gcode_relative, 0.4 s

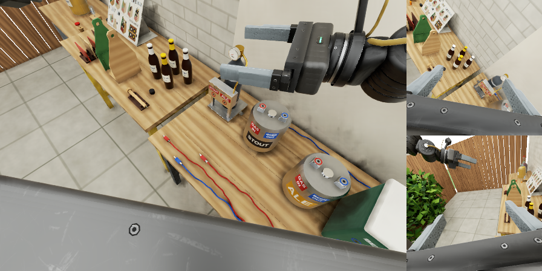R 397 -1 1411, 24 96 -17, 97 -25 -4, 110. L 497 377 1436, 85 -7 -53, 9 -95 29, 110. Base. Camera 117 12 1600, 50 9 -86, 18 -98 0

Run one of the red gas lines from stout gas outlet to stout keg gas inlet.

M100 (base) 0.0 0.0 -13.2
